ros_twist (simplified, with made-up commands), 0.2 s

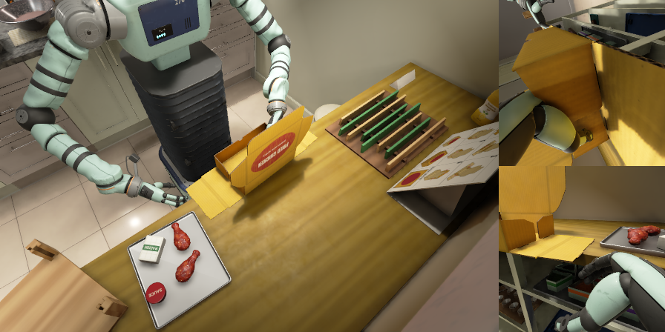R 461 -255 716, 5 75 -66, 99 6 14, 60, tips 12 3 104, 18 76 105, 4 76 105. L 565 100 774, 87 6 -49, -8 100 -1, 0, tips 9 -33 103, 17 -42 105, 4 -42 105. Base. Camera 940 -304 1445, -47 33 -82, 60 80 -3

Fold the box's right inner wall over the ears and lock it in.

right_twist: {linear: {x: 0.004, y: 0.065, z: -0.001}, angular: {x: 0.00, y: 0.00, z: 0.00}}
right_gripper: {position: 0.061}
right_thumb: {thumb_x: 0.000, thumb_y: 0.000, thumb_z: 0.000}
right_index: {index_x: 0.000, index_y: 0.000, index_z: 0.000}
right_middle: {middle_x: 0.000, middle_y: 0.000, middle_z: 0.000}
left_twist: {linear: {x: 0.000, y: 0.000, z: 0.000}, angular: {x: 0.00, y: 0.00, z: 0.00}}
left_gripper: {position: 0.000}
left_thumb: {thumb_x: 0.000, thumb_y: 0.000, thumb_z: 0.000}
left_index: {index_x: 0.000, index_y: 0.000, index_z: 0.000}
left_middle: {middle_x: 0.000, middle_y: 0.000, middle_z: 0.000}
cmd_vel: {linear: {x: 0.000, y: 0.000}, angular: {z: 0.00}}
